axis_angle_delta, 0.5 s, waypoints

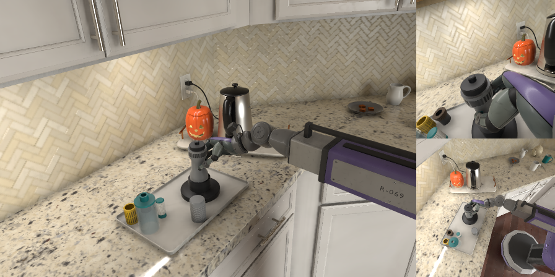R 746 235 1030, 21 78 -58, 97 -26 0, 38, tips 15 19 122, 21 71 123, 4 73 122, -12 69 119, -28 68 108. Camera 11 668 1535, 75 -49 -45, -57 -82 -6

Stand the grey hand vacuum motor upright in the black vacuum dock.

position: 0.0 0.0 -0.9; rotation: -0.94 -0.35 0.01 0.9; gripper: 2.3; thumb: 0.3 2.1 -0.6; index: -0.1 -1.3 -0.2; middle: 0.0 -0.5 -0.1; ring: 0.0 -0.2 0.0; little: 0.0 0.0 0.0
